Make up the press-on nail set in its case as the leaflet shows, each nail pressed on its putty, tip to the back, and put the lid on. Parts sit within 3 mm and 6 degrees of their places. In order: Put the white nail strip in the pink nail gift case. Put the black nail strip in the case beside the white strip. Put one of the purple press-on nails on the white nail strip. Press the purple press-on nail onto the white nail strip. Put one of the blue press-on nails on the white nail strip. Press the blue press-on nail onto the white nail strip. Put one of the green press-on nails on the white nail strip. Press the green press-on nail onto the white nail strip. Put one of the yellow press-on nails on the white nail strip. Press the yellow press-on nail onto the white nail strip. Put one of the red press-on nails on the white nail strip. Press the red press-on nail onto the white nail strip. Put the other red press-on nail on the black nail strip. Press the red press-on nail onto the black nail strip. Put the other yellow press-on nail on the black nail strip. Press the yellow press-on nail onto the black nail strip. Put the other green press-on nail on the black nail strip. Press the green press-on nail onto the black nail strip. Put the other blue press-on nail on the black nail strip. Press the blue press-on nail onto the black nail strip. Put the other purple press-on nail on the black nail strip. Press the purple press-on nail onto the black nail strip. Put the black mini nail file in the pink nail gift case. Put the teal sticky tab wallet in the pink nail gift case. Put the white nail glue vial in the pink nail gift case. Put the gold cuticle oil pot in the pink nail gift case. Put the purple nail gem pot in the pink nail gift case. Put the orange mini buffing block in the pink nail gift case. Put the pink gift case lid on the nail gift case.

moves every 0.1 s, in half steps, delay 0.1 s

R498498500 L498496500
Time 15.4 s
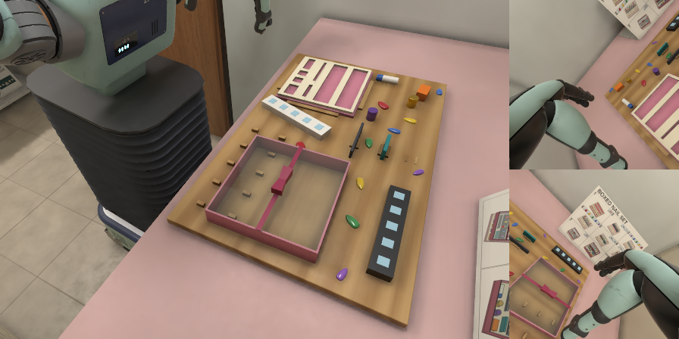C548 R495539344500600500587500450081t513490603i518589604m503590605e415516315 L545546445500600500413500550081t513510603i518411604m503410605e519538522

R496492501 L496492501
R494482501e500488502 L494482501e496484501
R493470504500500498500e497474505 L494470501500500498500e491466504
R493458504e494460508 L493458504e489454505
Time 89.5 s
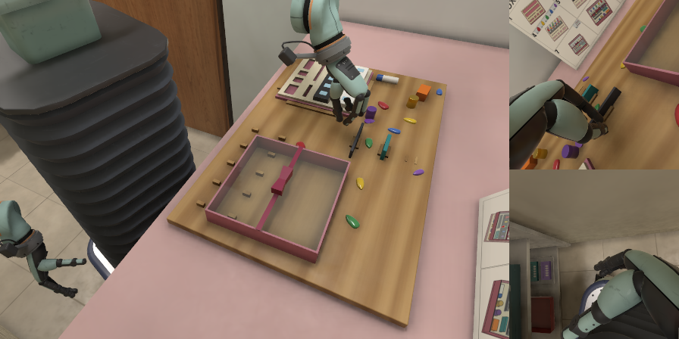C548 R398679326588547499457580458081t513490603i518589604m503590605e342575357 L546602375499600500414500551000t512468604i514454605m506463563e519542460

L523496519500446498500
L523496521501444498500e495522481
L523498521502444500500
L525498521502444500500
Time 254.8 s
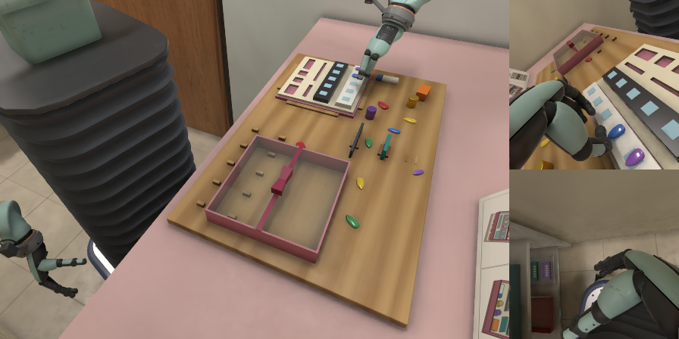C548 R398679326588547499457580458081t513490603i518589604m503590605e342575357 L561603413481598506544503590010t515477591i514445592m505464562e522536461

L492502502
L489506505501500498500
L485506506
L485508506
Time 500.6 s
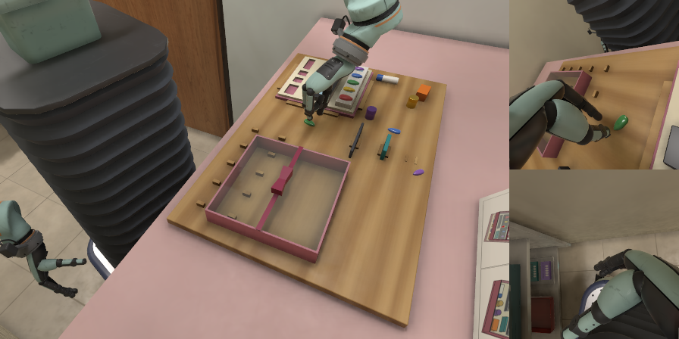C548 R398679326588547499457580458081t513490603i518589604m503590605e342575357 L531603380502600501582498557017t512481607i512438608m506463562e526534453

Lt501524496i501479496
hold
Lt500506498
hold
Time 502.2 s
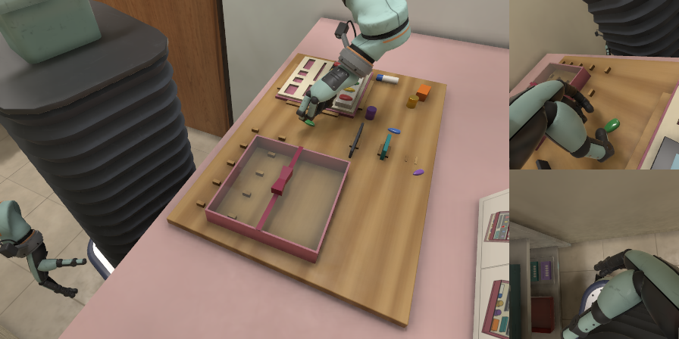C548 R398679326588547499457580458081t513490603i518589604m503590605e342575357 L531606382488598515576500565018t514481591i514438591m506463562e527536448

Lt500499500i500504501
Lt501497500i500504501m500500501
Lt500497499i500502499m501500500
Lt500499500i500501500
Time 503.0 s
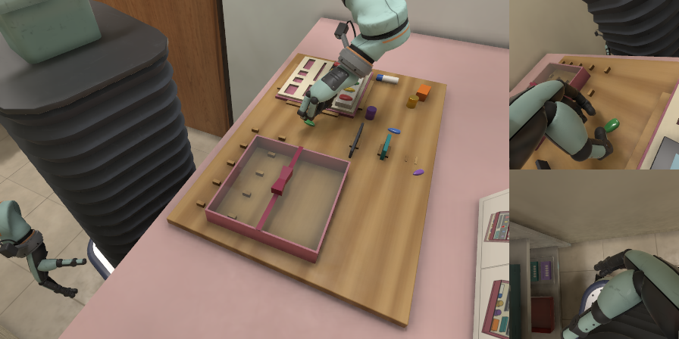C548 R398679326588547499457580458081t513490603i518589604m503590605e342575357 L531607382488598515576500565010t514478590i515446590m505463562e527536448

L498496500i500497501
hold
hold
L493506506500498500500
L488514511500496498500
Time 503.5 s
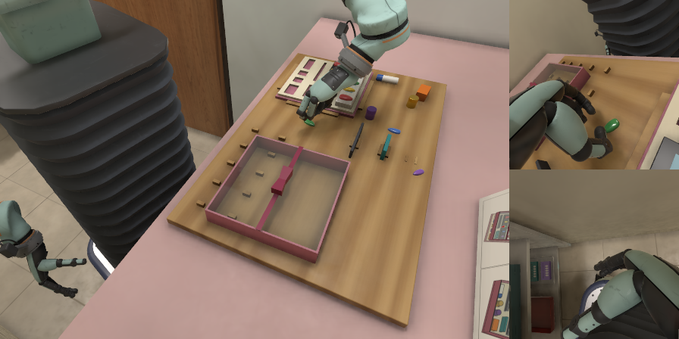C548 R398679326588547499457580458081t513490603i518589604m503590605e342575357 L531607382488598515576500565012t514478590i515443591m505463562e526536448

L488518511501496498500
L490518510
L493518506500498500500
L496516501
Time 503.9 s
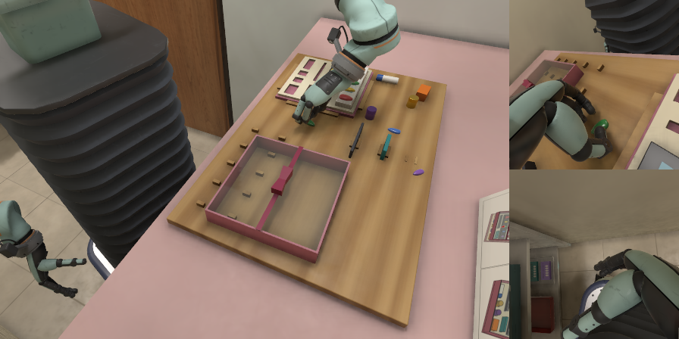C548 R398679326588547499457580458081t513490603i518589604m503590605e342575357 L529611384488598515575498566012t514478590i515443591m505463562e525538450

L498510500
L498506500
Li499500500
hold
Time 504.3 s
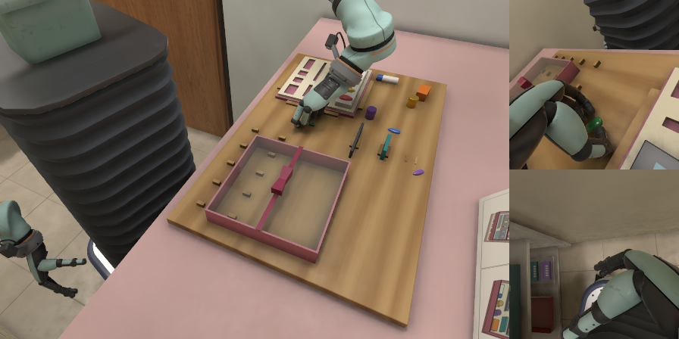C548 R398679326588547499457580458081t513490603i518589604m503590605e342575357 L528614384488598515574499567011t514478590i515444591m505463562e525539449

Li499499501
Lt500501501
Lt501498501i500502501
Lt500496501i500504501
Lt501496501
Li500504500
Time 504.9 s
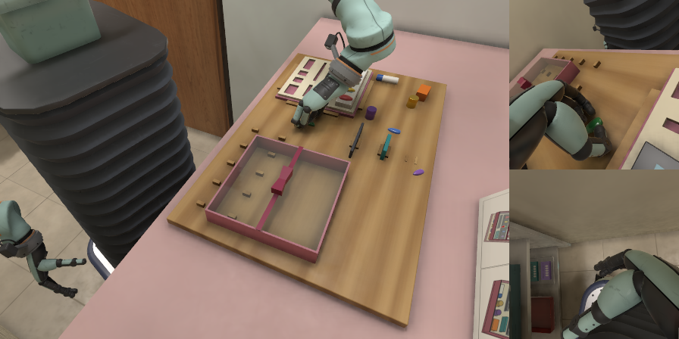C548 R398679326588547499457580458081t513490603i518589604m503590605e342575357 L528614384488598515574499567008t514475590i515446591m505463562e525539449

L500502502t500498500i500505500
Lt500498500
Lt500498500i501504500
Lt500500501i500502501
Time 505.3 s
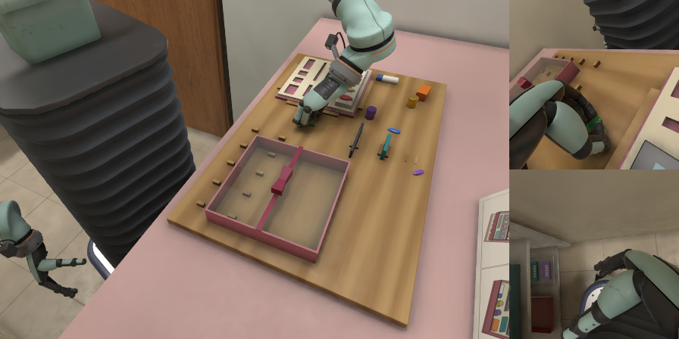C548 R398679326588547499457580458081t513490603i518589604m503590605e342575357 L528614384488598515574499567004t515473590i515450591m505463562e525539449

Lt500499499i500502499
Lt500496498i501505498m500500498
Lt500493497i501507496m500500497
hold
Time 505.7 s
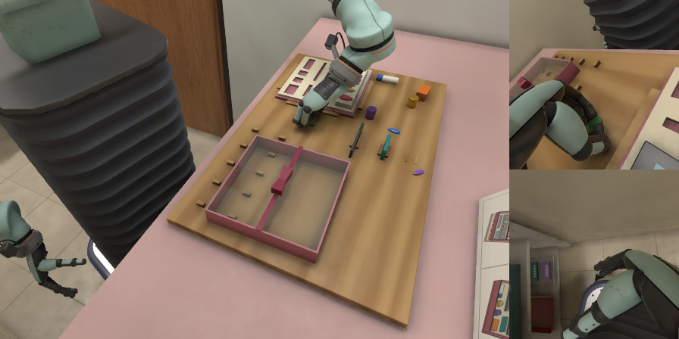C548 R398679326588547499457580458081t513490603i518589604m503590605e342575357 L528614384488598515574499567004t515473590i515450591m505463560e525539449

Lt501492497i502508497m500500497
hold
Lm501500497
hold
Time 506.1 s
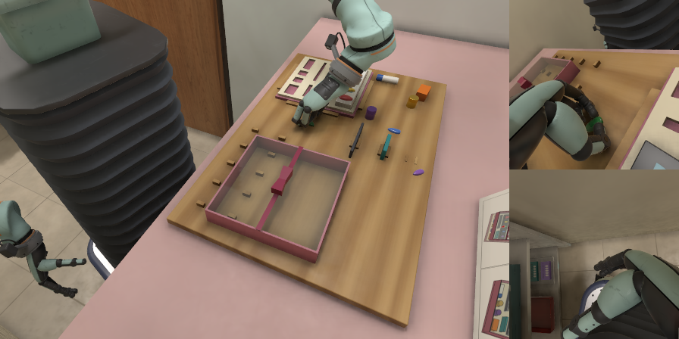C548 R398679326588547499457580458081t513490603i518589604m503590605e342575357 L528614384488598515574499567004t515473590i517451591m505463557e525539449

hold
Li500508496m500500498
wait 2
L500500500m500499498
L500498500
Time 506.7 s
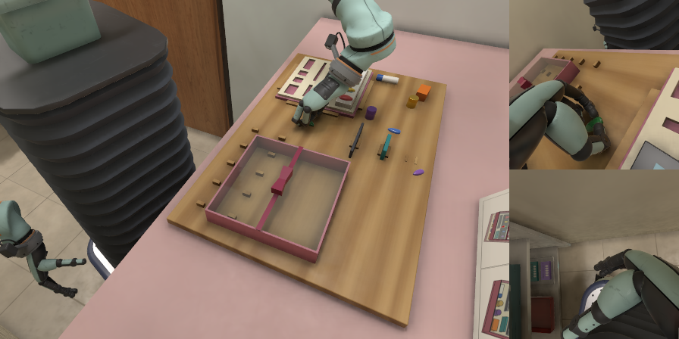C548 R398679326588547499457580458081t513490603i518589604m503590605e342575357 L528614384488598515574499567004t515473590i517451592m506463554e525539449

L500496500
L500494500
L498492500
L498492500t501493497i500506496
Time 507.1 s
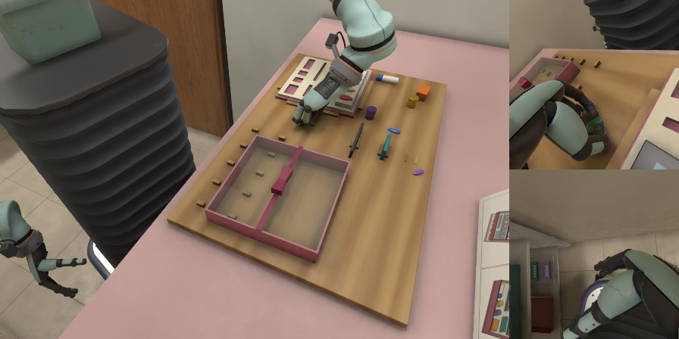C548 R398679326588547499457580458081t513490603i518589604m503590605e342575357 L528613384488598515574499567004t515473590i516451592m506462553e525539450

Lt501496498i499504498
Li500503498
Lm500500501
hold
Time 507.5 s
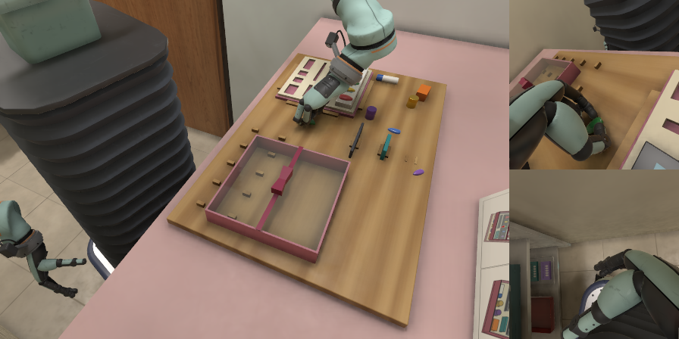C548 R398679326588547499457580458081t513490603i518589604m503590605e342575357 L528613384488598515574499567004t515474590i515451592m506462553e525538450

hold
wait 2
L498496499
hold
hold
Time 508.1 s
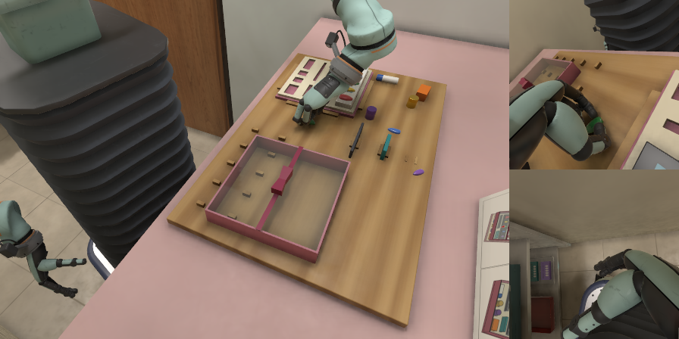C548 R398679326588547499457580458081t513490603i518589604m503590605e342575357 L528613384488598515574499567004t515474590i516451591m506462554e525538450

hold
L499496502
L499494506
L502492508500498500500
L501488506
L499486506500498500500
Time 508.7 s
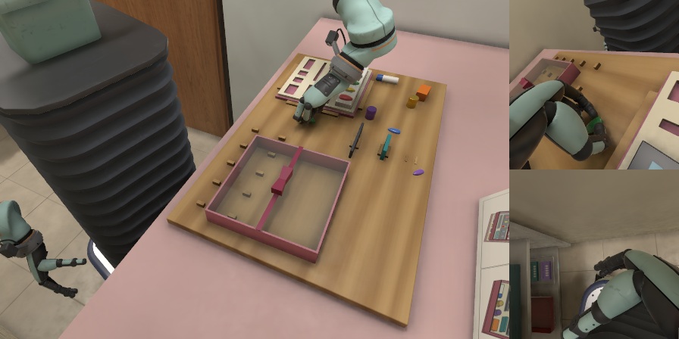C548 R398679326588547499457580458081t513490603i518589604m503590605e342575357 L529611386488598515574499567004t515474590i516451591m506462554e525537451

L501484506
L501484506500498500500
L501484506500498500500
L502486508500496500500
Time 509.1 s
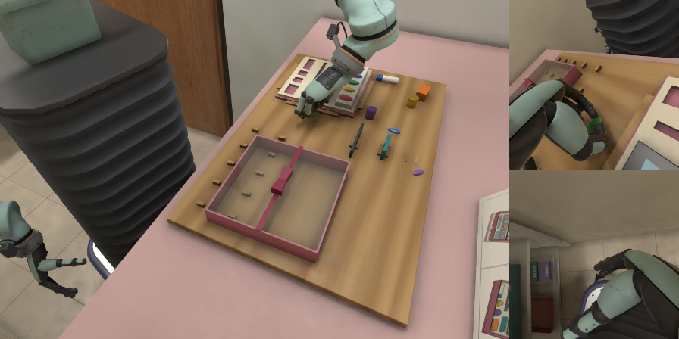C548 R398679326588547499457580458081t513490603i518589604m503590605e342575357 L529609387488598515573499568004t515474590i516451591m506462554e525535453

L504488509
L504488509500496500500
L503490512502496500500
L503492514502496500500
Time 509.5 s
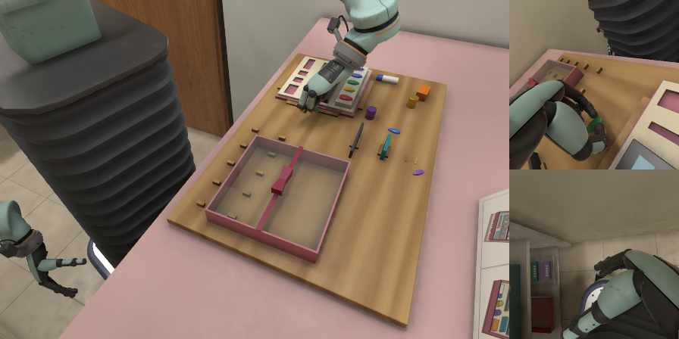C548 R398679326588547499457580458081t513490603i518589604m503590605e342575357 L530607389488598514571498571004t515474590i516451591m506462554e525533456

L503494514500494500500
L505494511500494500500
L505496511500496500500
L505498513502496500500
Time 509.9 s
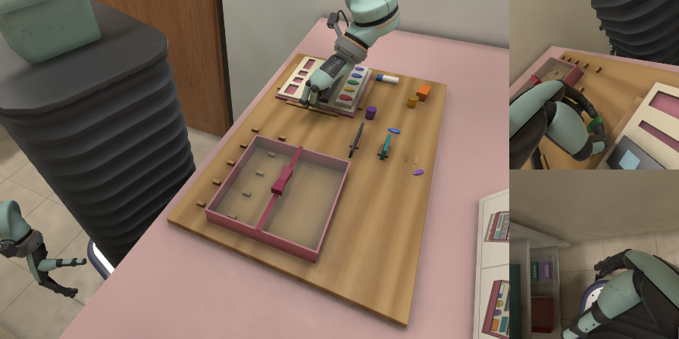C548 R398679326588547499457580458081t513490603i518589604m503590605e342575357 L532606392487598514568498573004t515474590i516451591m506462554e524532458

L505498513501494498500
L505496511500494498500
L505496511500496500500
L505496511502496500500
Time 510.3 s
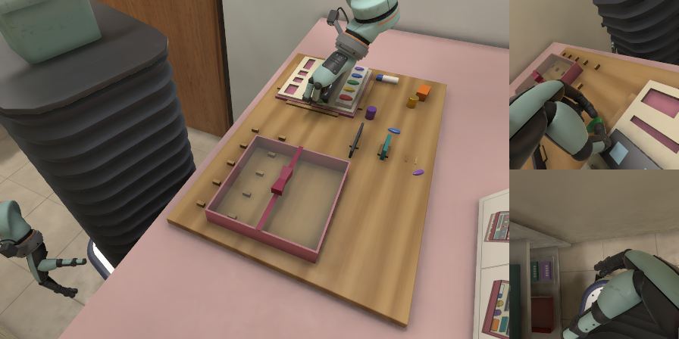C548 R398679326588547499457580458081t513490603i518589604m503590605e342575357 L533606394487598514565497576004t515474590i516451591m506462554e524531460

L503498514502494500500
L503498514500494500500
L505498511500496500500
L505496511501496498500
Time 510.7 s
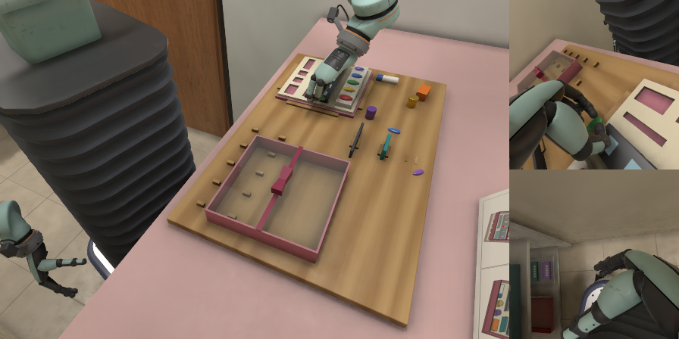C548 R398679326588547499457580458081t513490603i518589604m503590605e342575357 L534606397487598514562497578004t515474590i516451591m506462554e523530463

L505496511501494498500
L503496512
L503498512500496500500
L505498511500494500500
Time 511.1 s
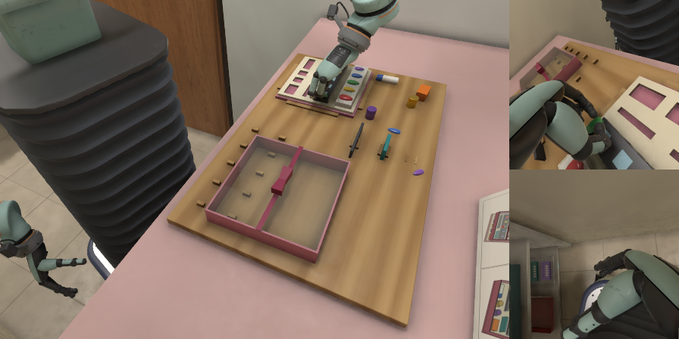C548 R398679326588547499457580458081t513490603i518589604m503590605e342575357 L535606400487598515560496580004t515474590i516451591m506462554e522529465

L505496511502494500500
L505496511502496500500
L503498512500496500500
L503498512500496500500
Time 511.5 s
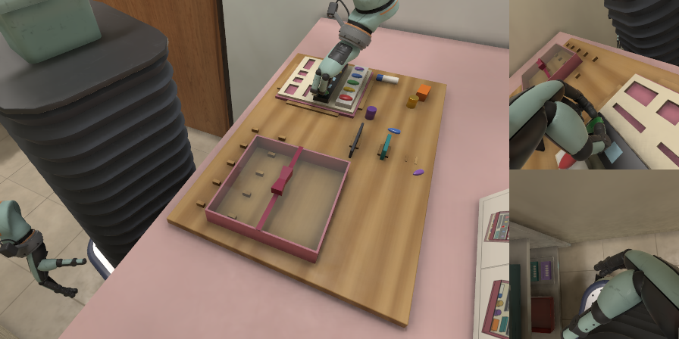C548 R398679326588547499457580458081t513490603i518589604m503590605e342575357 L537606403487598515556495583004t515474590i516451591m506462554e522528466

L505496511502496500500
L505496511501494498500
L505496511500494498500
L505496511500496500500
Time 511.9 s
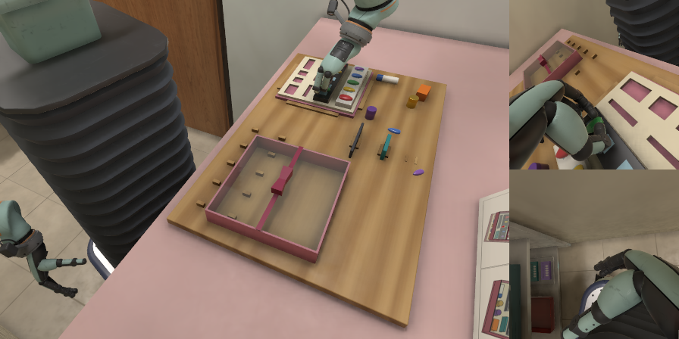C548 R398679326588547499457580458081t513490603i518589604m503590605e342575357 L538606405487598515553494585004t515474590i516451591m506462554e521527468

L503498512502496500500
L503498512502496500500
L505496511500496500500
L505496511500494500500
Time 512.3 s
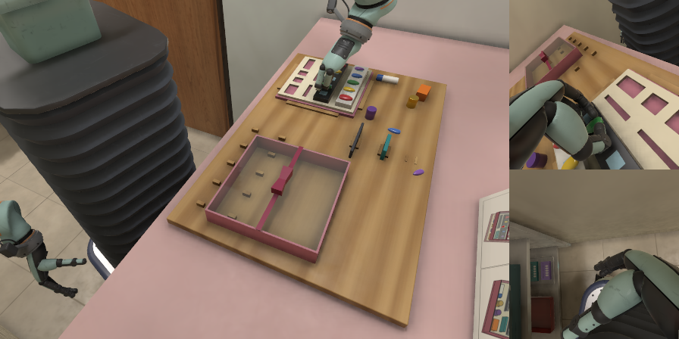C548 R398679326588547499457580458081t513490603i518589604m503590605e342575357 L539606408486598515550494586004t515474590i516451591m506462554e521526470

L505498511502494500500
L505498511502496500500
L503496512500496500500
L502496510500494500500
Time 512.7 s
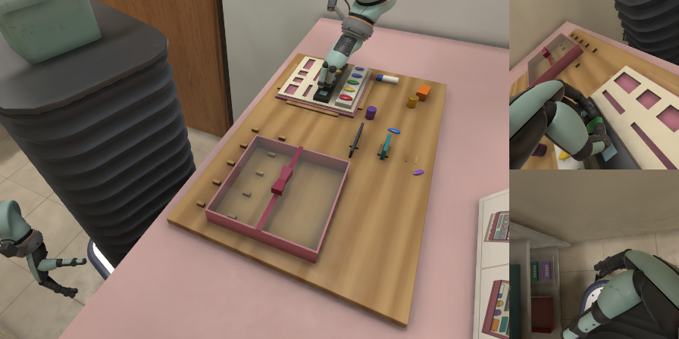C548 R398679326588547499457580458081t513490603i518589604m503590605e342575357 L540606411486598515546494588004t515474590i516451591m506462554e520525471

L504498509e499490504
L505498511501496498500
L505496511501494498500
L505496511
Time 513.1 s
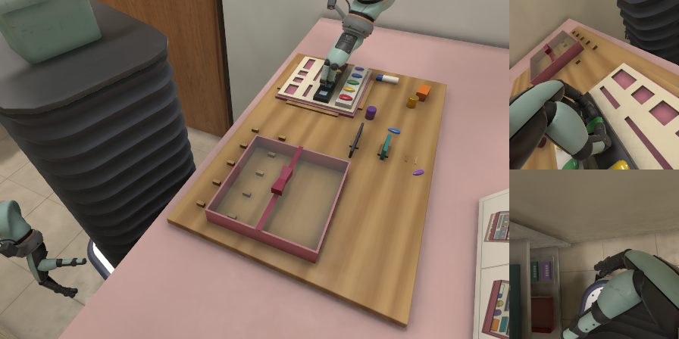C548 R398679326588547499457580458081t513490603i518589604m503590605e342575357 L542606414486598515543493590004t515474590i516451591m506462554e520524472

L503496512500496500500
L502496510500494500500
L504498509502496500500
L504498507502498500500
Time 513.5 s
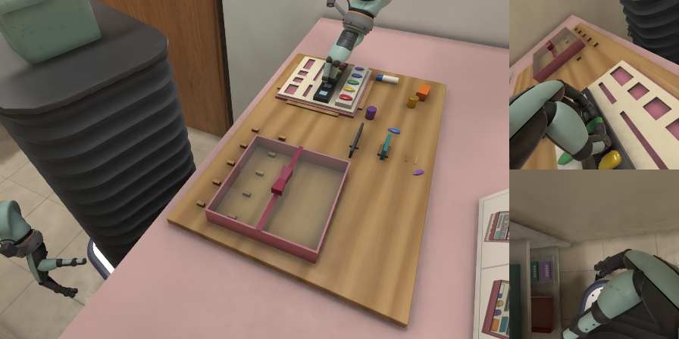C548 R398679326588547499457580458081t513490603i518589604m503590605e342575357 L543606416486598514540493591004t515474590i516451591m506462554e519523473

L501496506500498500500
L500496502500498500500
hold
hold
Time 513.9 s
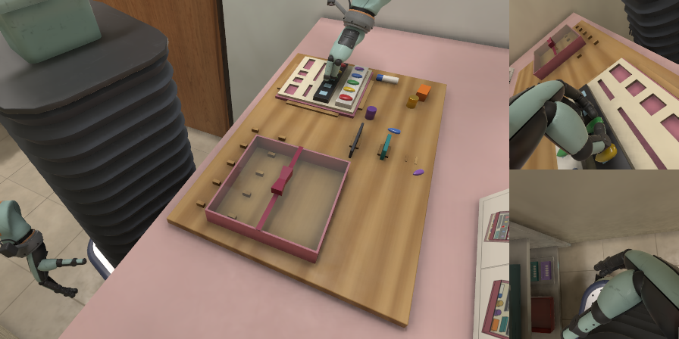C548 R398679326588547499457580458081t513490603i518589604m503590605e342575357 L543606417485598515539492592004t515474590i516451591m506462554e519523474

hold
L498498500500502500500
L498498500500504500500
L500498500500504500500
L500498500502504500500
